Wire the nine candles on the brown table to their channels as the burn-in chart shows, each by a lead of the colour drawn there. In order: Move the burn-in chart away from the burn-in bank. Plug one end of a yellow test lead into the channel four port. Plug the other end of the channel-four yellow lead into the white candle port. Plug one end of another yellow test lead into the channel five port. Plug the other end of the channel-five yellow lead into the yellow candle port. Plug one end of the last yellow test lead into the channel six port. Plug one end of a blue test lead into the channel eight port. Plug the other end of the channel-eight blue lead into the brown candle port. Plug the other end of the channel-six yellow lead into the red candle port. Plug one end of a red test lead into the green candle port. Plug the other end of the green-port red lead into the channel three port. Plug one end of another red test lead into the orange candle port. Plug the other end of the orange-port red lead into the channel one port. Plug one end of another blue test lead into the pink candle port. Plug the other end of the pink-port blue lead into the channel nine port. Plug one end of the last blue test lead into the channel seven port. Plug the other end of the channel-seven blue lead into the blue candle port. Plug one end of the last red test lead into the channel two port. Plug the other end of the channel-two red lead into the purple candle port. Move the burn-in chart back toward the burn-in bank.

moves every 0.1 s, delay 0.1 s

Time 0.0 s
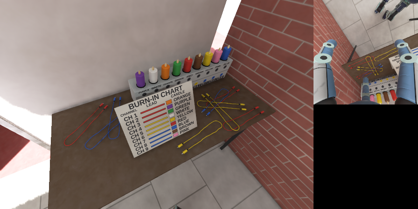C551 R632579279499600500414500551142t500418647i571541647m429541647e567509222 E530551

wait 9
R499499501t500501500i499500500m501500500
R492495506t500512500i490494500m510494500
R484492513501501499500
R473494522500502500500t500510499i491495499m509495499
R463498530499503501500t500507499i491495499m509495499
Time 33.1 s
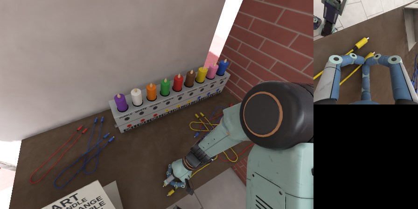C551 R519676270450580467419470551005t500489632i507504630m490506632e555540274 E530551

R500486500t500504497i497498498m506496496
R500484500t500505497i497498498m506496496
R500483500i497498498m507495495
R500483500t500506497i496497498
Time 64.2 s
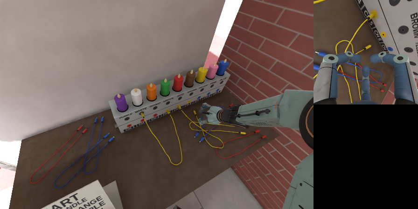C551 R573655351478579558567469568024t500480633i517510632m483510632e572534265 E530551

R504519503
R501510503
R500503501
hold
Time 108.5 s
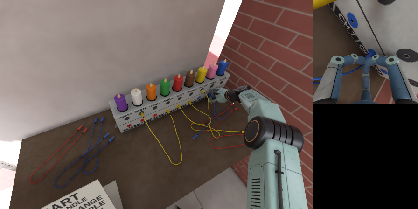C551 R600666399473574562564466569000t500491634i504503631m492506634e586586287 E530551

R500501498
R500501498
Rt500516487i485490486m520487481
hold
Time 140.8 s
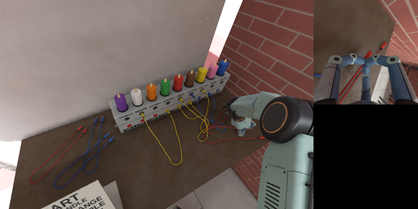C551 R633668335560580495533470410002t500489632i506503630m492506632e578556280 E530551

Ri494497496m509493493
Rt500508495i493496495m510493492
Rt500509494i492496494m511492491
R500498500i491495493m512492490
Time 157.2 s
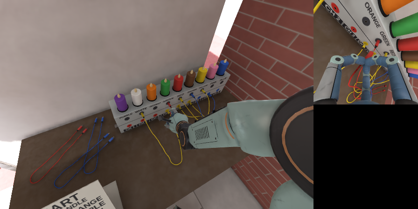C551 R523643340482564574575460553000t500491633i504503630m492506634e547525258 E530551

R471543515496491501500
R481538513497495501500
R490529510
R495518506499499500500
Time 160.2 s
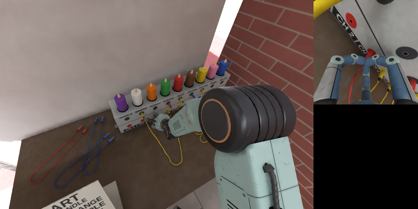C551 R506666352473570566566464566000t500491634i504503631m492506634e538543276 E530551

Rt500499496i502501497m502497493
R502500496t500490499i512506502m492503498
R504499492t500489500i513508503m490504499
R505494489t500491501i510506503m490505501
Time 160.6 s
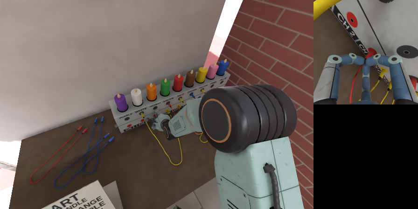C551 R506666351473570566566464566010t500485632i510506630m489507631e538543276 E530551

R506489487t500497500m496502501
R507482487501500500500
R509475489502501500500
R519468489502503500500
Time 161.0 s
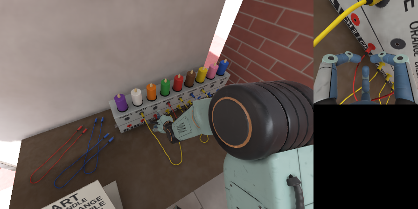C551 R509659345473570567566463565024t500480632i517510632m483510632e540538272 E530551

R530464488503507499500
R543465490503512497500
R553471493502516496500
R559479498502519495500
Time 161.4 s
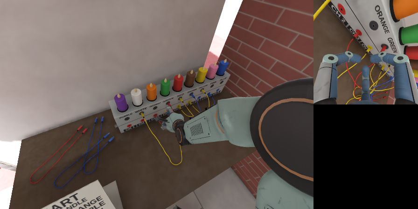C551 R524645341484567572573459554024t500480632i517510632m483510632e546526260 E530551

R562485502501522494500
R563491506500523494500
R563495508499524494500
R563498511498525495500
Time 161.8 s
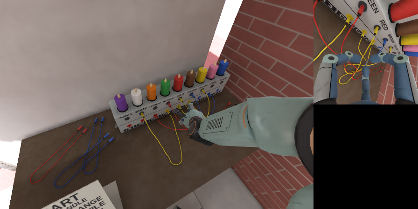C551 R551639342512567574583453529024t500480632i517510632m483510632e552522254 E530551

R563501514497525496500
R563504516496525497500
R563507518496525499500
R562509521497525501500
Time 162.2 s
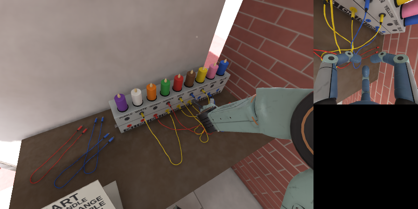C551 R579639348539569561586450501024t500480632i517510632m483510632e556525258 E530551

R560511523498524503500
R560514524499523505500
R558517526500522507500
R557521528501520509500
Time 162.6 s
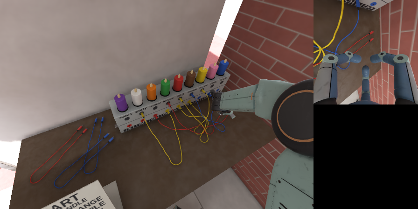C551 R606644357553573543585455472024t500480632i517510632m483510632e564535268 E530551

R553524529503518510500
R546527527504514509500
R536528523503509506500
R524525516502505503500
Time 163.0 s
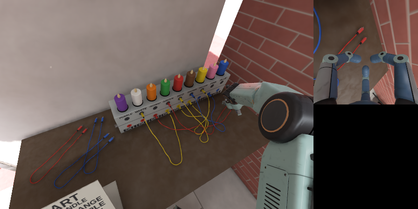C551 R626655368552579532581467451024t500480632i517510632m483510632e574553279 E530551

R513521510502502501500
R506513505
R502505502501500500500
hold
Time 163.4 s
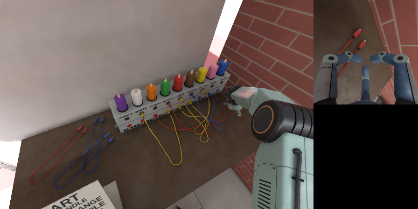C551 R632662372551580532580470448024t500480632i517510632m483510632e578564283 E530551

hold
R501508504500496500500
R502516507500492500500
R504523510500489500500
R506525511500487500500
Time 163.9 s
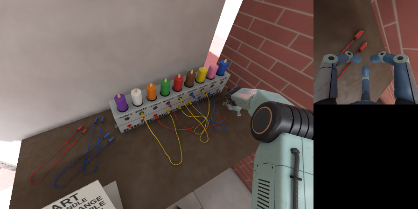C551 R632666374549580535583470452024t500480632i517510632m483510632e579566284 E530551

R507522510500488500500
R506517508500491500500
R505512506501495500500
R504508504
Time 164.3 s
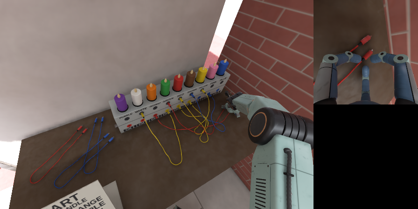C551 R634675378543580542589470467024t500480632i517510632m483510632e583575285 E530551

R502505502
Rt500500501
hold
hold
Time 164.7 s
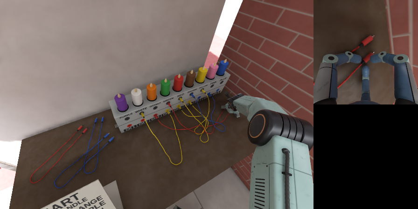C551 R635676380542580544590470468023t500480632i517510632m483510632e584577286 E530551

Rt500505500i496498500m504498500
hold
Rt500505500i496498500m504498500
Rt500504500i496497500m504497500
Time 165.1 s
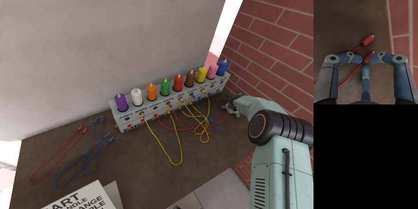C551 R635676380541580544590471468018t500484632i515509633m485509632e584577286 E530551

Ri496497500m504497500
Rt500504500i496497500m504497500
Rt500504500i496498500m504498500
Rt500504500i495498500m504498500
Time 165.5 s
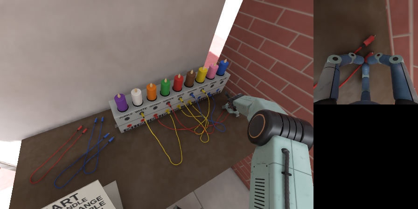C551 R635676380542580544590471468008t500487632i510506633m490506633e584577286 E530551

Rt500503498i495498497m505497497
Rt500510493i487493490m514492489
Rt500509494i489493491m512493490
Rm512492490
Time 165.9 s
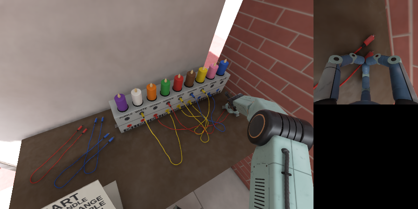C551 R635676380542580544590470468004t500488633i506504630m491506634e584577286 E530551

R501500500t500509494i492496494m512492490
R501498500i491495494m513492489
R501494500t500510493i490495493m514491488
R500490500i489494492
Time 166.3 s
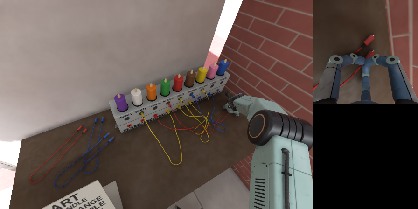C551 R635676380542580544590470468001t500490632i505502630m492506633e584577286 E530551

R500486500t500511492i489494491m515490487
R500483500t500512492i488494491m516490486
R500483500t500512491i488493490m517489485
R499484500t500513491i487493490
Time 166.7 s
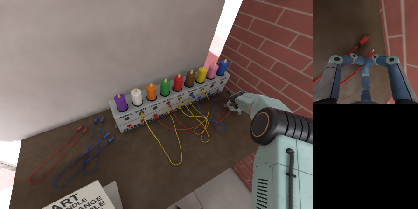C551 R635670380542580544590470468001t500490633i505502630m492506633e583573285 E530551

R500487500
R500494500
hold
hold
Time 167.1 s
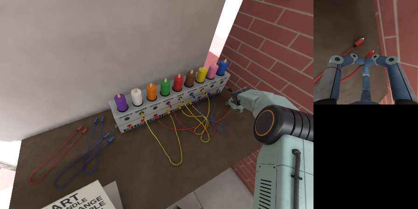C551 R635665380542580543590470468000t500490633i504502631m492506634e583569284 E530551

R501488499
R502474498502500498500
R504461494506500496500t500514489i486492487m519488482
R507453490509499495500t500513490i487493488m518488484
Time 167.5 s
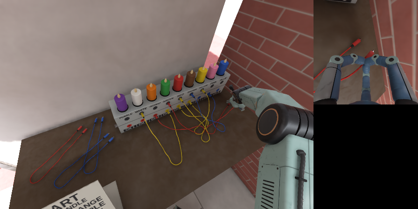C551 R636660379543579544589469468000t500490633i504502631m492506634e582565282 E530551

R514447483512496498500
R519447477514492502500
R521452474516489507500t500514489i486492487m519488482
R520459475516487510500t500516488i484491485m520487480
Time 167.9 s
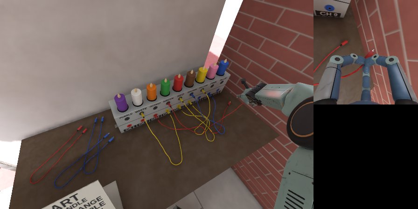C551 R641638373542568560591472468000t500490633i504502631m493506634e584546271 E530551

R519464477512488510500t500517486i482490482m522486477
R517469478505490509500t500518486i481490482m523485476
R515473482499492507500t500518485i481489481
R512477485495494506500
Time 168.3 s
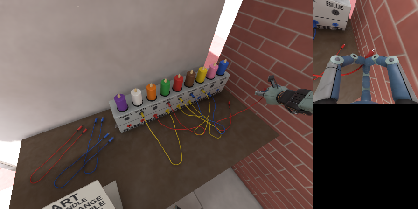C551 R648621364522561576597490480000t500490633i504502631m493506634e590536258 E530551

R511480487491497504500
R511480488488500502500t500517487i483490484m522486478
R510478489486503499500t500518485i481489481m523485475
R510476488485505497500
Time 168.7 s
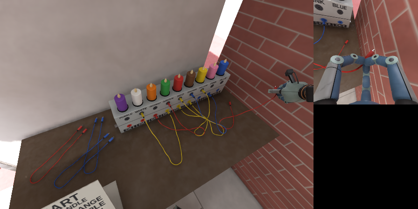C551 R652613358514569571599494486000t500491633i504502631m493506634e592534253 E530551

R510474488485508494500
R509470489486511491500
R508464491489513489500
R506461492493511489500
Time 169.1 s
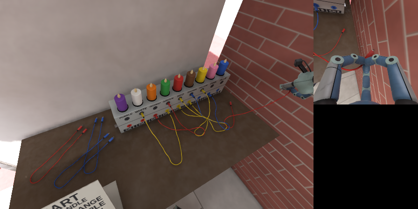C551 R658601352527582550596482478000t500491633i504502631m493506634e588531253 E530551

R503466495498507492500
R501475498501503496500
R501488500
R500496501
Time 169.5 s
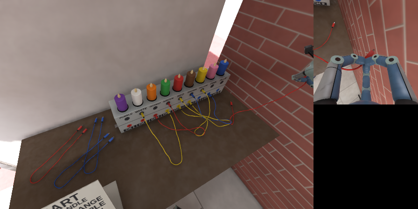C551 R660587349542580543590470468000t500491633i505502631m493506634e584528252 E530551

hold
hold
R500488499502500498500
R499474499504500497500
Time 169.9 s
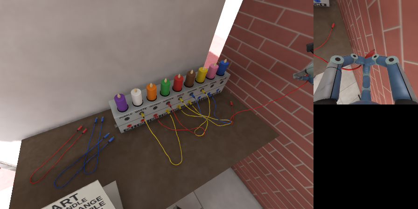C551 R660586349542580543590470468000t500491634i505502631m493506634e584528251 E530551

R496460499506499497500
R494450498507499496500
R490443497508498495500
R486440497510497495500
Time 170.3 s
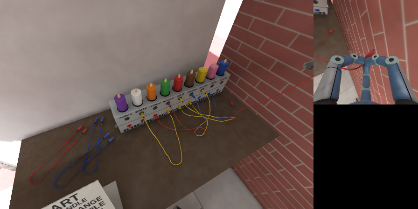C551 R659569349545574549589468466000t500491634i505502631m493506634e580523246 E530551

R483439496510497496500
R481439495510497496500
R480439495510496495500
R479440496511496495500
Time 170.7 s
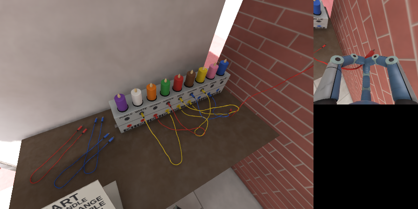C551 R652543347548563561588467465000t500491634i505502631m493506634e574516238 E530551

R481440496511496495500
R485440496511496495500
R490445497510498495500
R494453499509499495500
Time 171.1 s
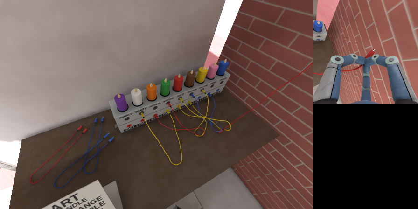C551 R644519346548550572587466465000t500491634i505502631m493506634e569512231 E530551

R497464500507499495500
R499474500505499497500
R500486500503500498500
R500496500
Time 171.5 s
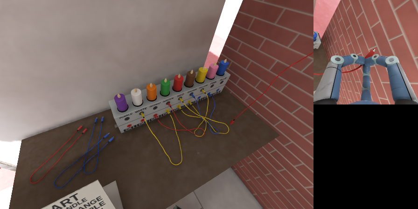C551 R642499346550537578586464463000t500491634i505502631m493506634e568512230 E530551

hold
hold
hold
hold
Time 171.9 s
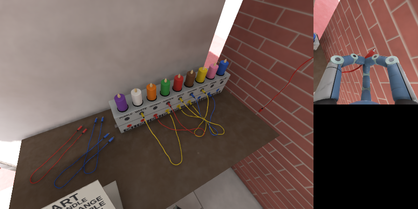C551 R642498346550536579585464462000t500491634i505502631m493506634e568512230 E530551

hold
hold
hold
hold
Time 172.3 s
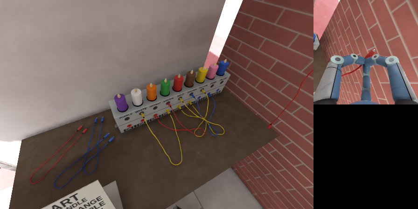C551 R642498346550536579585464462000t500491634i505502631m493506634e568512230 E530551

hold
hold
hold
hold
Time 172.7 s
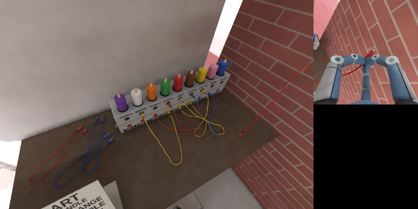C551 R642498346550536579585464462000t500491634i505502631m493506634e568512230 E530551

hold
hold
hold
hold
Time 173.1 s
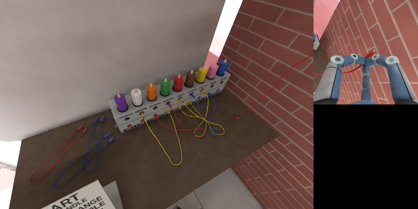C551 R642498346550536579585464462000t500491634i505502631m493506634e568512230 E530551

hold
hold
hold
hold
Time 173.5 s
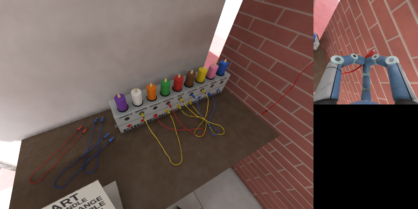C551 R642498346550536579585464462000t500491634i505502631m493506634e568512230 E530551

hold
hold
hold
hold
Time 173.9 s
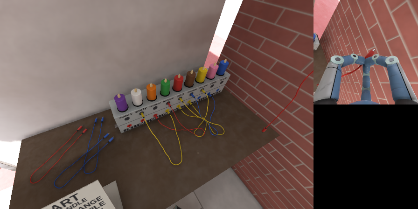C551 R642498346550536579585464462000t500491634i505502631m493506634e568512230 E530551

hold
hold
hold
R496511500498499502500
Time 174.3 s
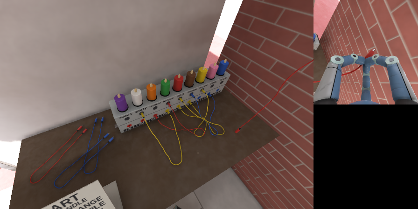C551 R642498346550536579585464462000t500491634i505502631m493506634e568512230 E530551

R492524500495498504500
R486537500493497505500
R480545500491495505500
R473550499491492506500
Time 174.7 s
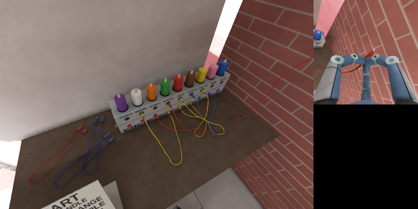C551 R639505346547541578587465465000t500491634i505502631m493506634e566511228 E530551

R469552498491490506500
R465553498491488506500
R462550498493487506500
R460549497494486506500
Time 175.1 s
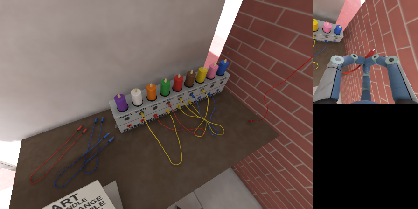C551 R625531345532556577594470483000t500491634i505502631m493506634e562509223 E530551

R458548497495485506500
R457546497497485506500
R457546497498486506500
R456545497499486506500
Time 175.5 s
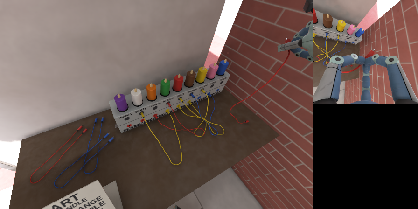C551 R606552344511563577597477505000t500491634i505502631m493506634e559507218 E530551

R455544498499486506500
R454545497499487505500
R455544498500488505500
R454544498500489504500
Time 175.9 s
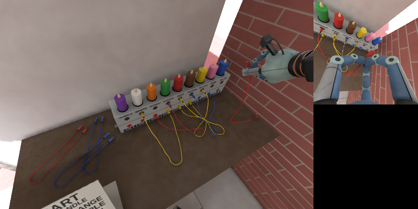C551 R586571342491564577596485524000t500491634i505502631m493506634e559507218 E530551

R454544498499490504500
R454545497499490503500
R455545498499490502500
R454544498498491501500
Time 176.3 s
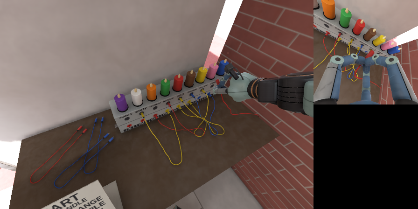C551 R565591341476563574592490539000t500491634i505502631m493506634e559508222 E530551

R454545499498491500500
R455545499498491499500
R454546499497491498500
R454545500497491497500
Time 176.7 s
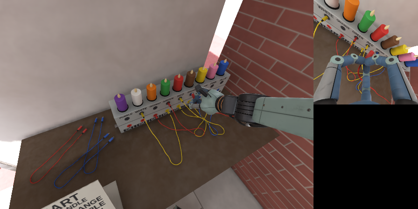C551 R547608340468565569587491549000t500491634i505502631m493506634e559512233 E530551

R455545501498491496500
R454546503497491495500
R455545505497491495500
R460540507498492496500
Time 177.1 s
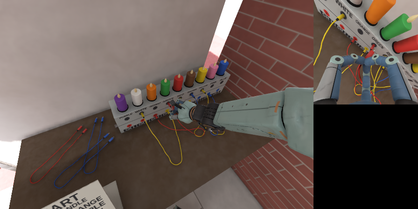C551 R527628340463569562579489561000t500491634i505502631m493506634e555519249 E530551

R467533509499494497500
R476523511500495498500
R484514512
R492507508
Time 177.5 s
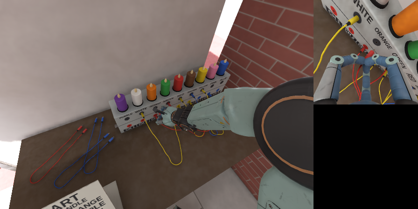C551 R510645344461574555570486570000t500491634i505502631m493506634e548528262 E530551

hold
hold
hold
R499499504
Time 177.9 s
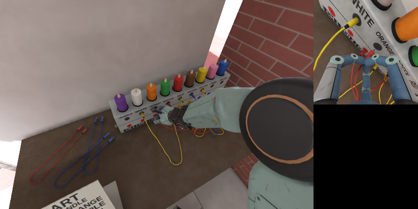C551 R508647347460573555570486570000t500491634i505502631m493506634e546530264 E530551

R498498507
R497499507500501500500
R497499506
R498499505
